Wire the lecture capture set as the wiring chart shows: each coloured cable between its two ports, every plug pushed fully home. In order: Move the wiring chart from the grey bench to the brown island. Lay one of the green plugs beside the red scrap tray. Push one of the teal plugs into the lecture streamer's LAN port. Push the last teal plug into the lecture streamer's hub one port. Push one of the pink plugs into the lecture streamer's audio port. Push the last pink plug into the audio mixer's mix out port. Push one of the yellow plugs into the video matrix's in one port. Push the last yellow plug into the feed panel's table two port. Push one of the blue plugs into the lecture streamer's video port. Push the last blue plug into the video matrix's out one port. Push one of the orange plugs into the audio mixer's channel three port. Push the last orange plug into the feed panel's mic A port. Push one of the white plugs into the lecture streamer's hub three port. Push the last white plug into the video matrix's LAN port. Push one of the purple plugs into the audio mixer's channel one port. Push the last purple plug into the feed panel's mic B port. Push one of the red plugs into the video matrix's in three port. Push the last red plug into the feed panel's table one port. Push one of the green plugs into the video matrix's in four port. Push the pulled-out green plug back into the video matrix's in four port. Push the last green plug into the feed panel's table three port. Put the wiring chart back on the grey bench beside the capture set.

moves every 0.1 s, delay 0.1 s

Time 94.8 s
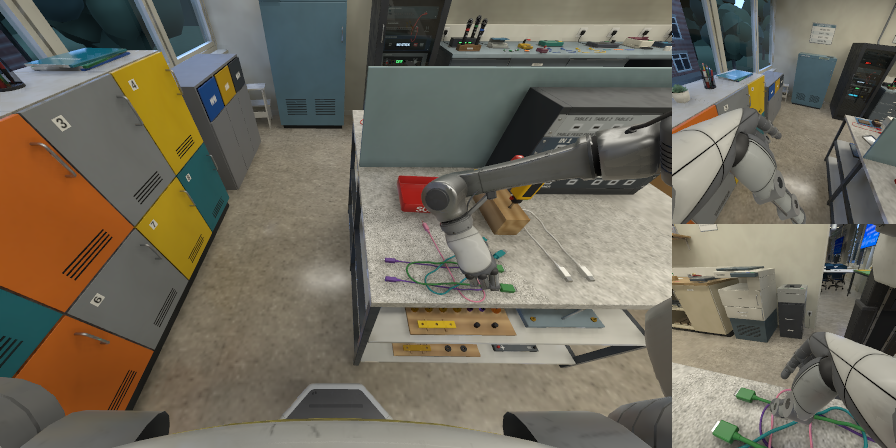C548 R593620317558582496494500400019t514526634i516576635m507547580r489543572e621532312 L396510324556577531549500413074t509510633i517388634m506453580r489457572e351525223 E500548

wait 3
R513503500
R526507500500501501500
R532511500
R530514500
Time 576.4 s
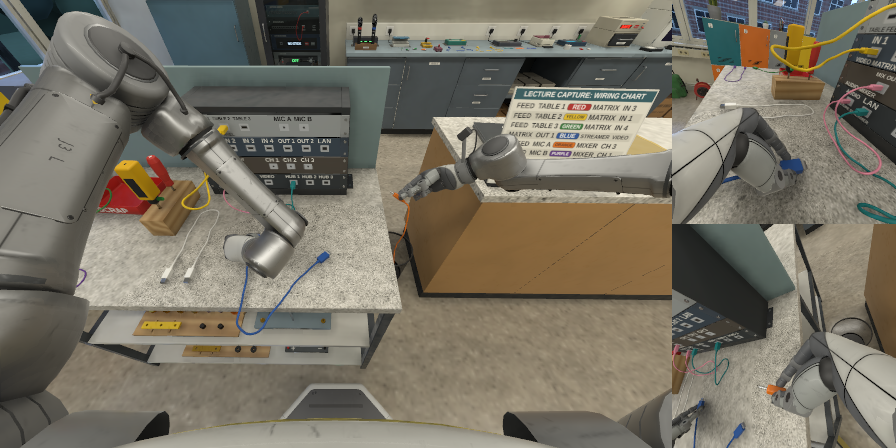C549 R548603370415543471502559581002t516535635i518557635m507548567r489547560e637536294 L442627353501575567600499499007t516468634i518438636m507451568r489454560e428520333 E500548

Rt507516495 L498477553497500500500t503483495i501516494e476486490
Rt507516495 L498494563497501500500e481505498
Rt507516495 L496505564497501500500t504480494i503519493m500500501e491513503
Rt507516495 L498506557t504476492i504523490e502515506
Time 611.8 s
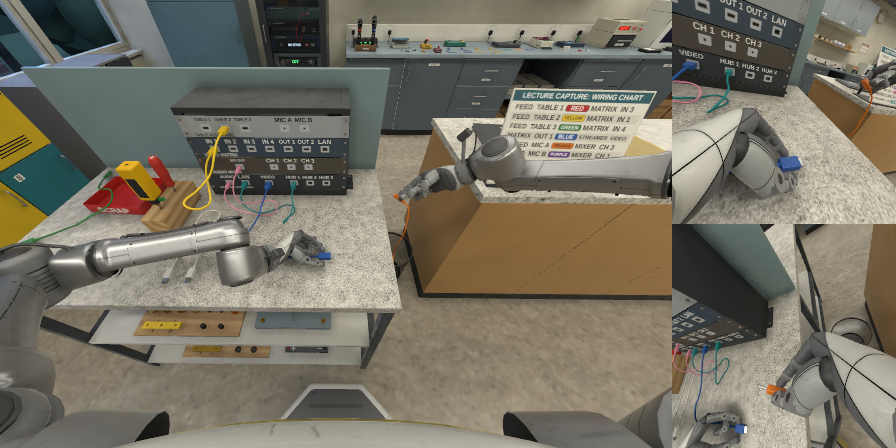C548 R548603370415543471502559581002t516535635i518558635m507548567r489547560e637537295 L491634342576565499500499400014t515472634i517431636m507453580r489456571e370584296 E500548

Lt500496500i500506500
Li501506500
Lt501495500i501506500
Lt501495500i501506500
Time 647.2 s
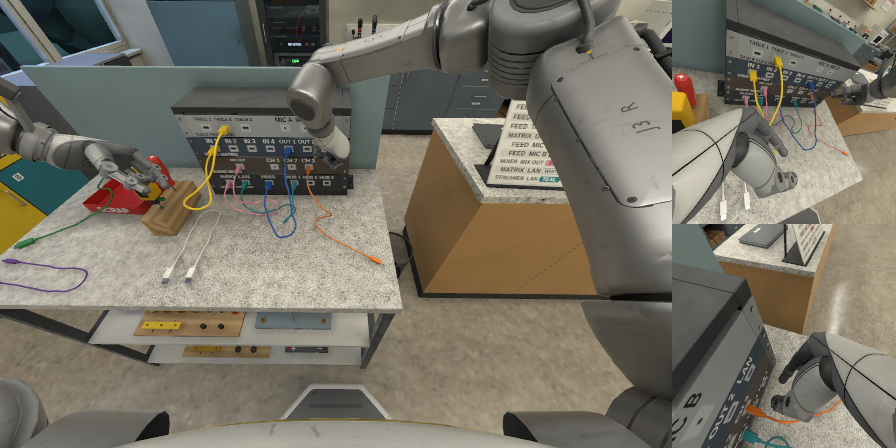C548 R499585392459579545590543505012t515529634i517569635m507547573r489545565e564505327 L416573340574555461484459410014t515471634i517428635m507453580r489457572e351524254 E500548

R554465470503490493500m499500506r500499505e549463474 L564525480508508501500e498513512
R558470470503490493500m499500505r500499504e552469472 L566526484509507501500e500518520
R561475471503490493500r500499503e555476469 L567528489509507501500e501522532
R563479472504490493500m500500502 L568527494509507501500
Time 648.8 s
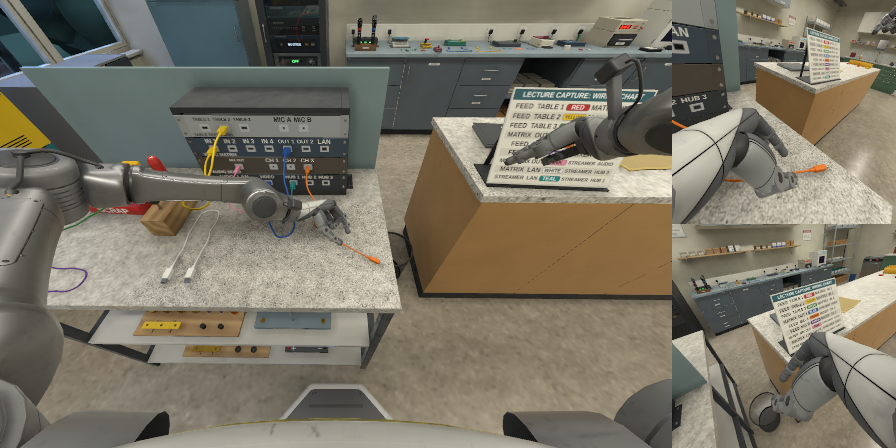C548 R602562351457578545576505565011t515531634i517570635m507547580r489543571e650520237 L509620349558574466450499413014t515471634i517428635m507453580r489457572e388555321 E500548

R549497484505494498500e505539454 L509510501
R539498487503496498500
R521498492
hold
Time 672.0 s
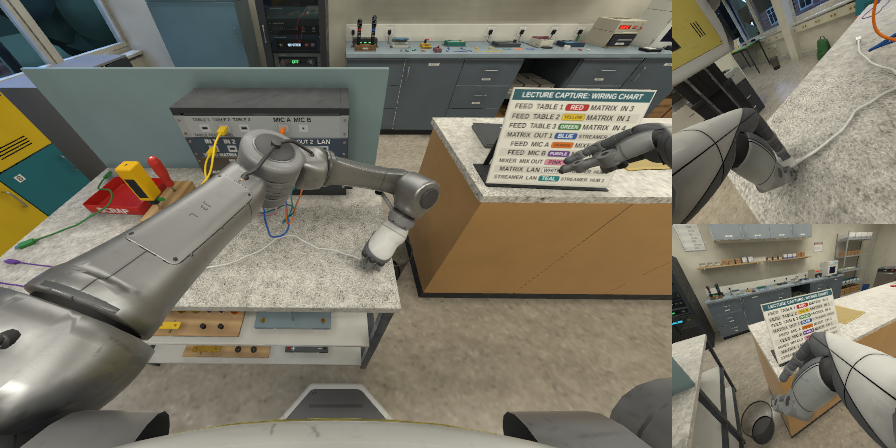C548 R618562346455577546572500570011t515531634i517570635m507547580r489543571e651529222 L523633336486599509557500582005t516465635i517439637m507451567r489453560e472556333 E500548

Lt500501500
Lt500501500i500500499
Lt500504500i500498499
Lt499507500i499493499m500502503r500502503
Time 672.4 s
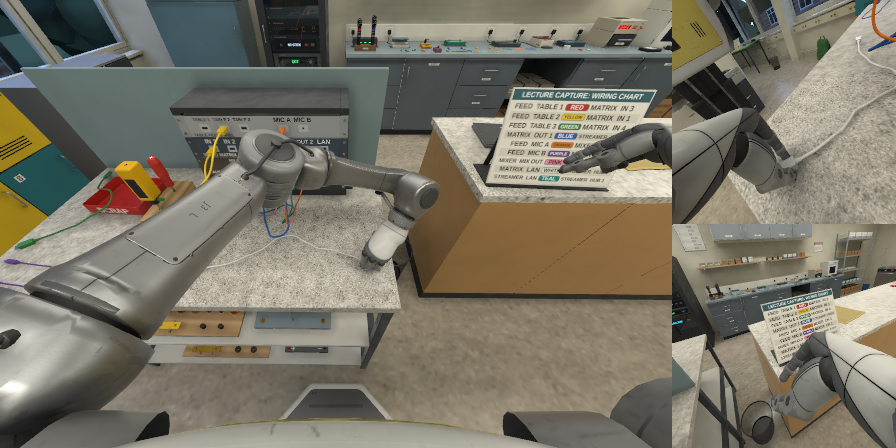C548 R618562346455577546572500570011t515531634i517570635m507547580r489543571e650529222 L523633336486599509557500582006t516466635i517436636m507451567r489453560e472555333 E500548

Lt498511500i499489499m500500505r500503507
Lt498512500i499489499m500501505r500503507
Lt498511500i499496500m500503505r500501506
Li500501500m499502505r500501504
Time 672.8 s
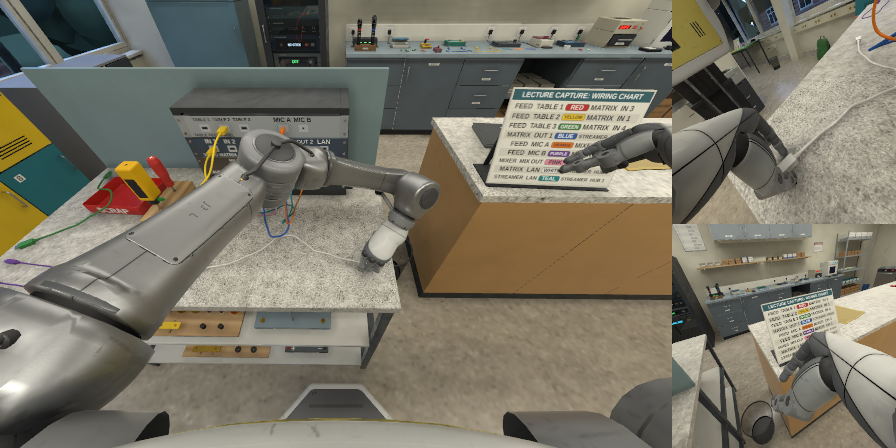C548 R618562346455577546572500570011t515531634i517570635m507547580r489543571e650529222 L523633336486599510557500582019t515474634i516425635m507453573r489456568e472556333 E500548

Lm499501505r500500503
Lt500502500i501501500m499499506r500500502
Lt500497501i500502500m500499504
hold
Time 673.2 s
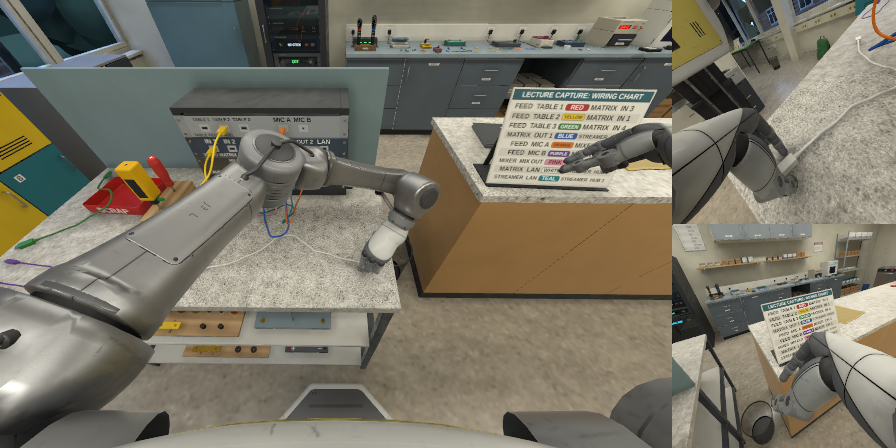C548 R618562346455577546572500570011t515531634i517570635m507547580r489543571e650529222 L523633336486599509557500582019t514475633i516426635m506454580r489456571e472556333 E500548

hold
Lt500495499i500505499
Lt501485497i502514497m500500497r500500498
Lt502478494i503520494r500500497
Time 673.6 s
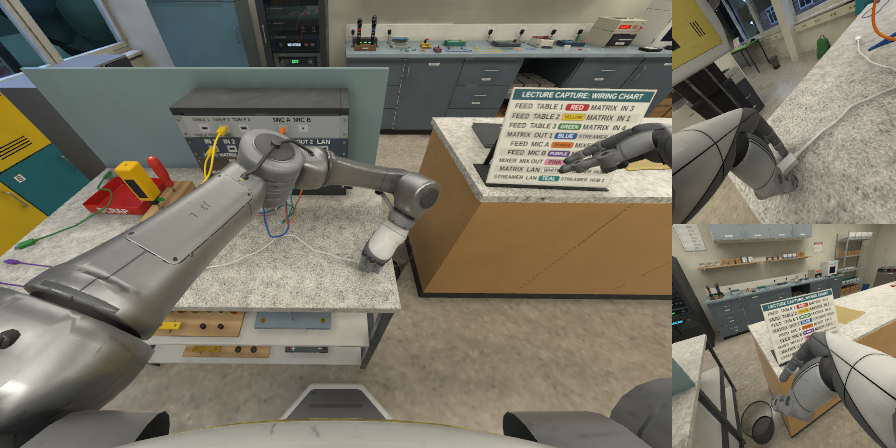C548 R618562346455577546572500570011t515531634i517570635m507547580r489543571e650529222 L523633336486599510557500582016t515473634i516429635m507453580r489456571e472555333 E500548

Lt501483496i502514496m500500496r500500497
Lt499506502i499490502m500500503r500500502
L498498499t498508502i498488502m500500502
L499486498500503501500t498509502i498488502m500500502
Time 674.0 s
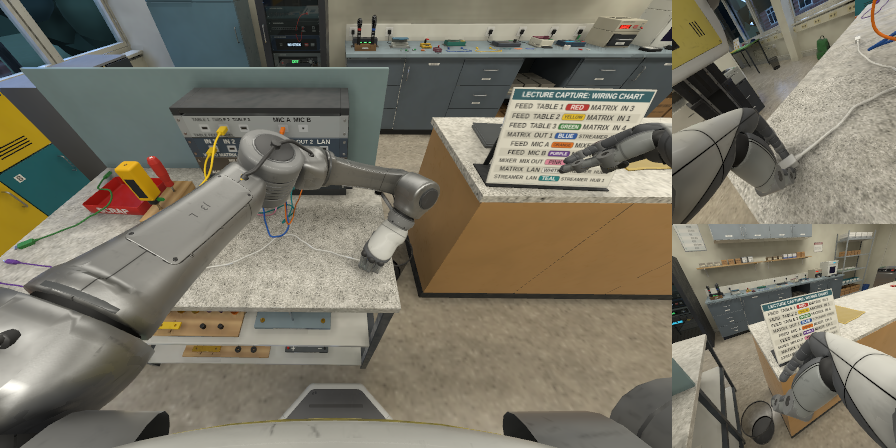C548 R618562346455577546572500570011t515531634i517570635m507547580r489543571e650529222 L523633336486599510557500582006t516465633i517433634m507454578r489456570e472556333 E500548

L500473498501507501500t498508501i499496501m500499501
L500471498502517502500t500501500i500501500e513470498
L499479497503527503500t500498500i500503500m500500501e521464493
Re500498502 L498484497503533503500
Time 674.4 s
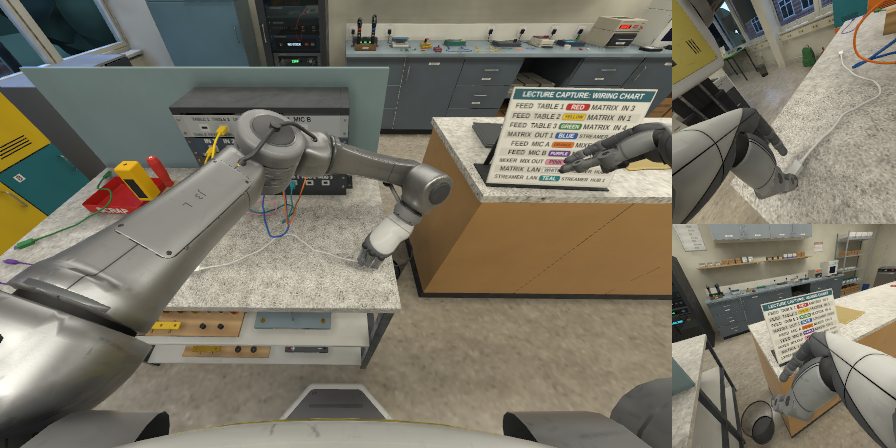C548 R618561346455577546572500570011t515531634i517570635m507547580r489543571e651529222 L523624335486598514571500571018t515473635i516426636m507453580r489456571e473548332 E500548

L496485498504534503500t500500499i500499500
L494485500504534502500i500499500
L492487501505534502500t500501500
L491487501505533501500t500501500
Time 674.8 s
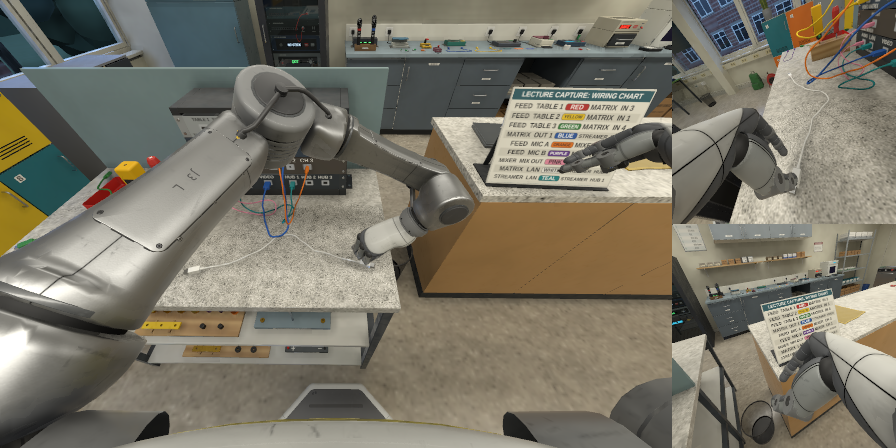C548 R618562346455577546572500570011t515531634i517570635m507547580r489543571e650529222 L522619336493597525596500529017t515472634i516426636m507453580r489456571e478534330 E500548

L490488501505533501500
L489489502505533500500
L488490503505533500500
L486492504505533499500
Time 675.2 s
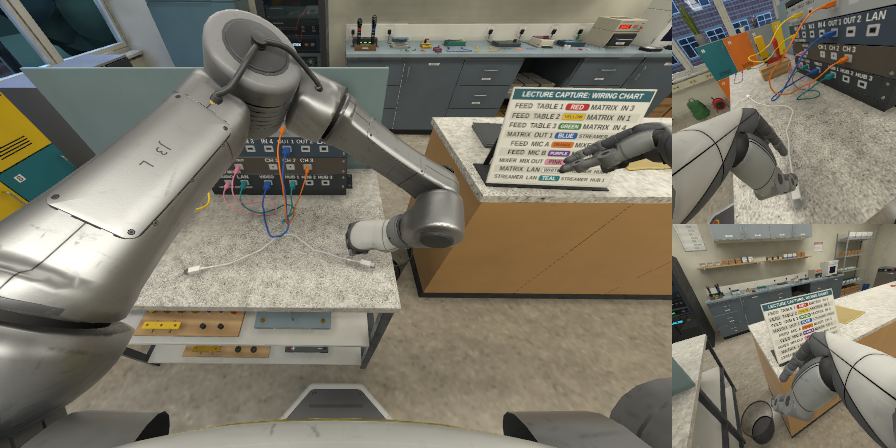C548 R618562346455577546572500570011t515531634i517570635m507547580r489543571e650529222 L519614337507594532598500480017t515473634i516426636m507453580r489456571e475521329 E500548

L485493505504533498500
L485494505504533498500
L485495505504533497500
L485496506504533496500
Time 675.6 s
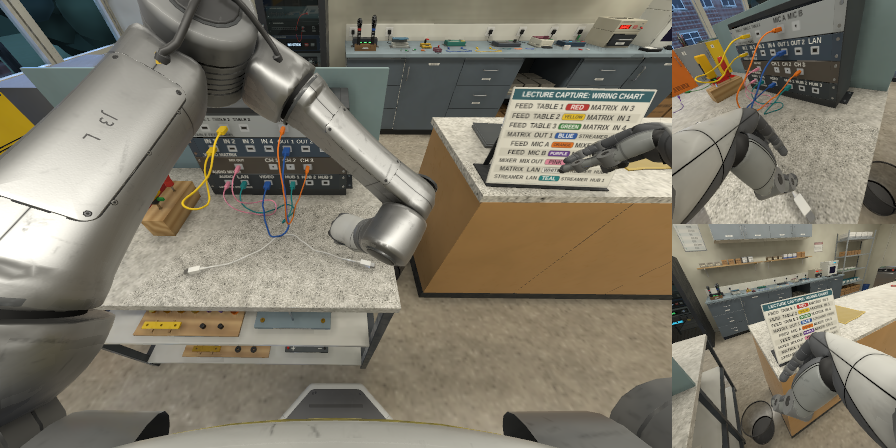C548 R618562346455577546572500570011t515531634i517570635m507547580r489543571e650529222 L514612340528591529573500432017t515473634i516426636m507453580r489456571e461509329 E500548

L484496507503533496500
L484498507503534496500
L485499507502534495500e446491497
L485501508501533495500e443494495
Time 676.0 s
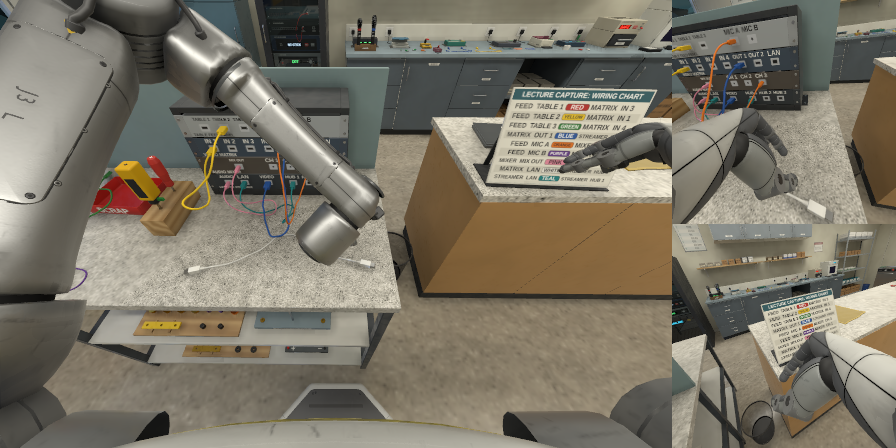C548 R618562346455577546572500570011t515531634i517570635m507547580r489543571e651529222 L509611343542589517538500408017t515473634i516426636m507453580r489456571e447505329 E500548

L485501508501533494500e442498493
L486505508500533494500e438509493
L489508507499533494500e437522494
L493512506499533495500e446531496
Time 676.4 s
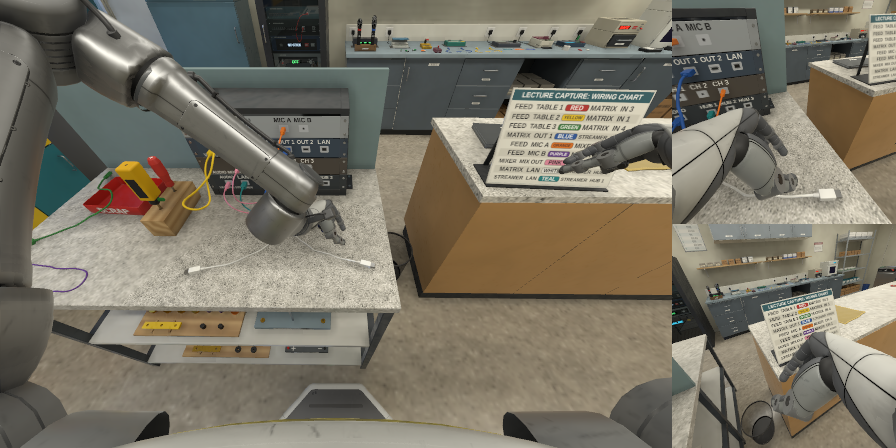C548 R618562346455577546572500570011t515531634i517570635m507547580r489543571e651529222 L505613345552585491484499401017t515473634i516426636m507453580r489456571e417507326 E500548

L497514504499531495500e465530499
L502516501499521495500e483529504
L506516498499510497500e494528507
L506511497e498520506
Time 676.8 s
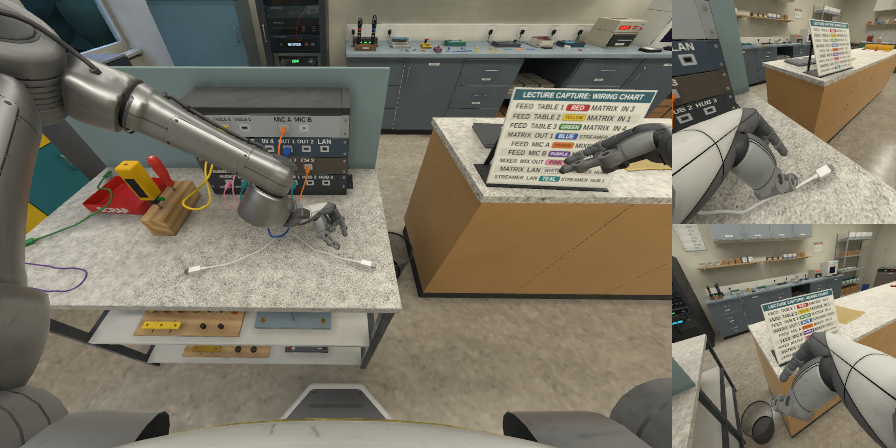C548 R618562346455577546572500570011t515531634i517570635m507547580r489543571e651529222 L506620344550582473454499411017t515473634i516426636m507453580r489456571e408518327 E500548

Le500511503
hold
hold
hold
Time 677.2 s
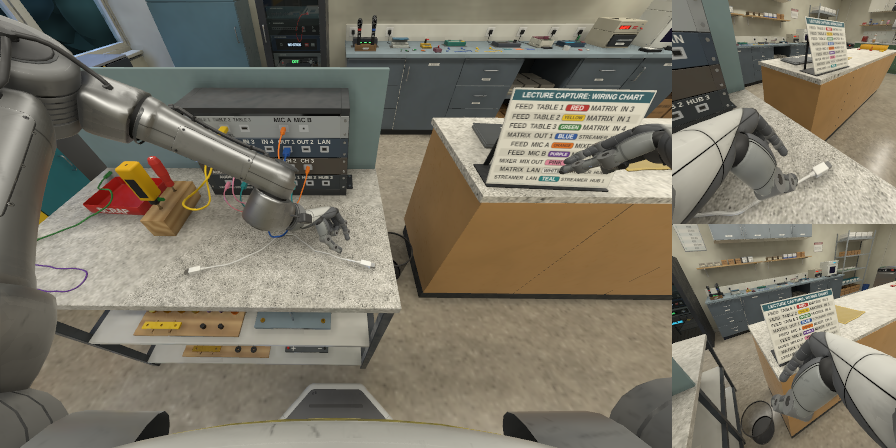C548 R618562346455577546572500570011t515531634i517570635m507547580r489543571e651529222 L506621344550582473454499411017t515473634i516426636m507453580r489456571e407520328 E500548

hold
L499499500
L498499500
hold
hold
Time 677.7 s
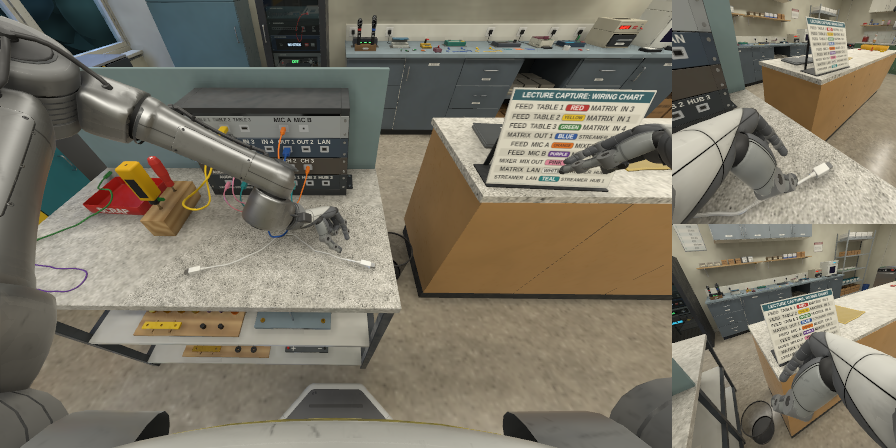C548 R618562346455577546572500570011t515531634i517570635m507547580r489543571e651529222 L506621345550582473454499411017t515473634i516426636m507453580r489456571e407520328 E500548

hold
L510503493501497499500
L520507487501493499500e499534508
L525511484500491500500e501545510
L523513484500491500500
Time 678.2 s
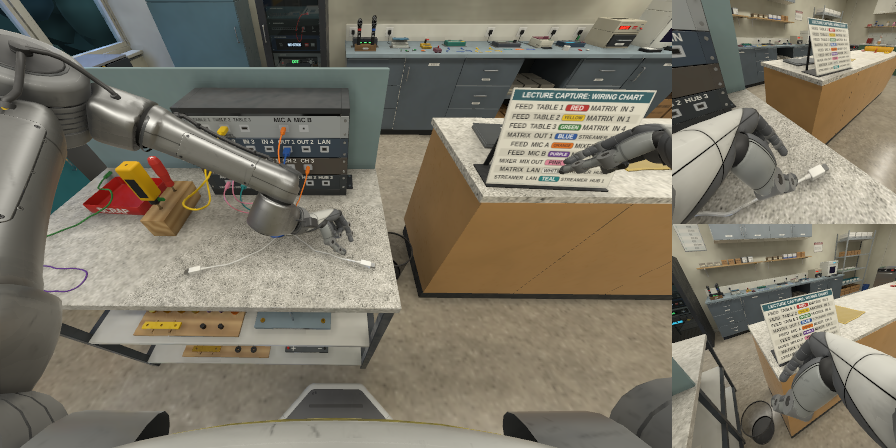C548 R618562346455577546572500570011t515531634i517570635m507547580r489543571e651529222 L512623342552582477460500408017t515473634i516426636m507453580r489456571e407531330 E500548

L519514487501493499500
L515514489501494499500
L510514493
L506513495
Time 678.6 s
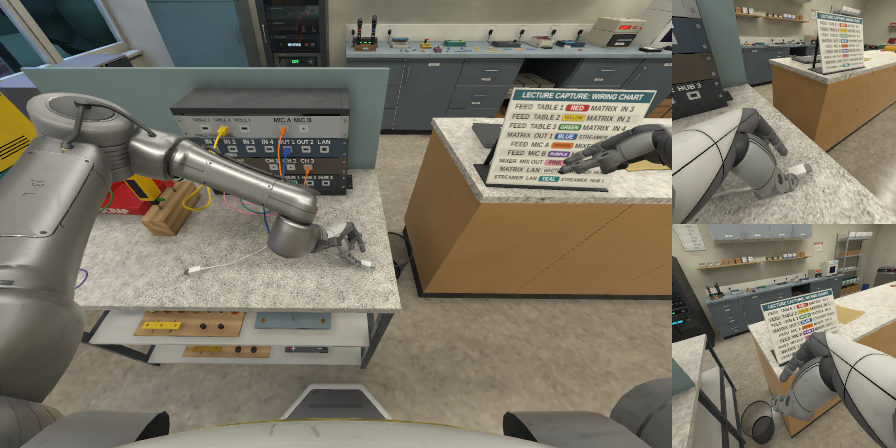C548 R618562346455577546572500570011t515531634i517570635m507547580r489543571e651529222 L519629337555582482469500405017t515473634i516426636m507453580r489456571e410545333 E500548

L503512497
L501510498
L500506499
Lt500499501i500503500
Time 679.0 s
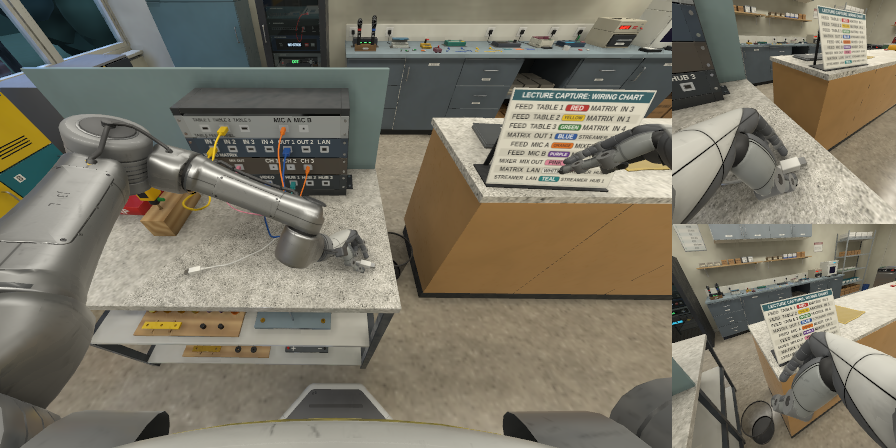C548 R618562346455577546572500570011t515531634i517570635m507547580r489543571e651529222 L521633336555582482469500405017t515473634i516426636m507453580r489456571e411549333 E500548

Lt500497501i500506500
Lt500497501i500507500
Lt501495500i501507500
Lt501494500i501507500
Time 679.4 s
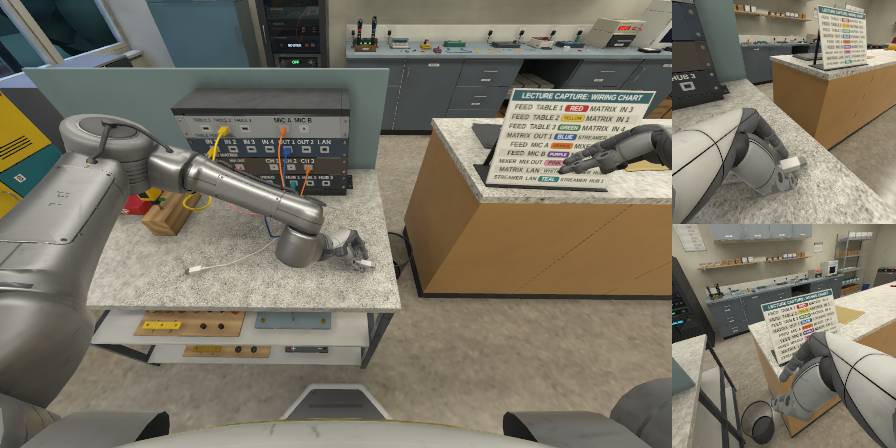C548 R618562346455577546572500570011t515531634i517570635m507547580r489543571e651529223 L521633337555582482469500405013t515472635i516432636m507453580r489456571e412549334 E500548

Lt501493500i501507500
Li500507500
Lt502491499i501507499
Lt502490499i501506499
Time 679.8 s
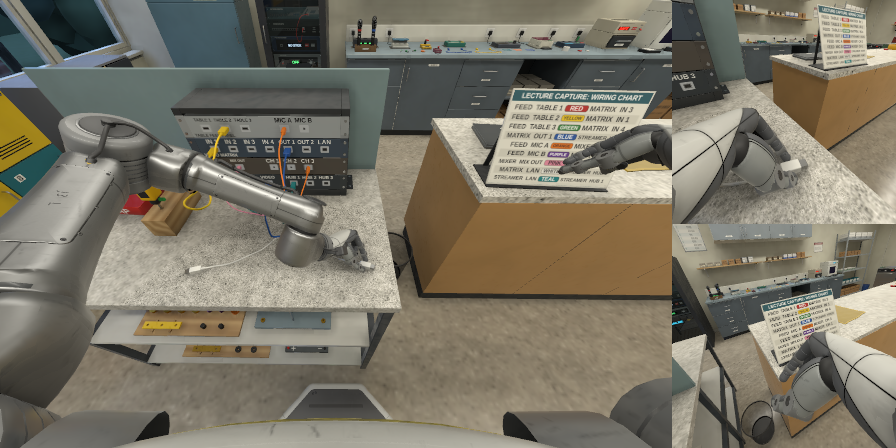C548 R618562346455577546572500570011t515531634i517570635m507547580r489543571e651529223 L521633337555582482469499405008t515470635i517439636m507453580r489456571e412548334 E500548

Lt501491498i501505498
Lt502485496i502511496m500500498r500500498
Lt503478493i503516493m500500496r500500497
Lt503477493i503517493r500500497
